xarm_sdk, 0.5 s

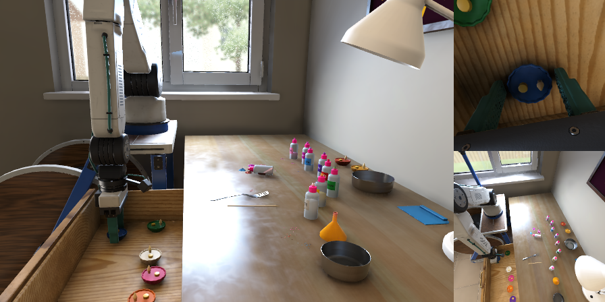R 204 -443 637, 0 0 -100, 0 -100 0, 61. Camera 392 -1225 1046, 12 96 -24, 99 -12 1
arm.set_servo_cartesian([204.0, -442.7, 637.4, -180.0, 0.0, 0.1])
arm.set_gripper_position(469)

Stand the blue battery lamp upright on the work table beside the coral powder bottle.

arm.set_servo_cartesian([204.1, -442.9, 653.9, -180.1, 0.0, 0.1])
arm.set_gripper_position(331)
